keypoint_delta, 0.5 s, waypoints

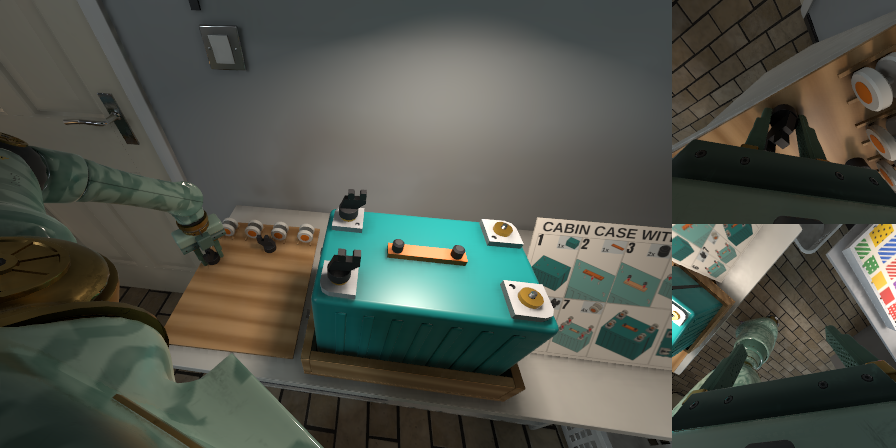R 515 124 -56, 0 100 0, 79 0 -62, 110. L -347 601 470, 0 100 0, 76 0 65, 34. Base. Head 38 45. Camera 624, 0 71 71, 100 0 0

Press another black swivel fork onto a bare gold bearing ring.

R500500500 L509466498490500495508499505 B500500500
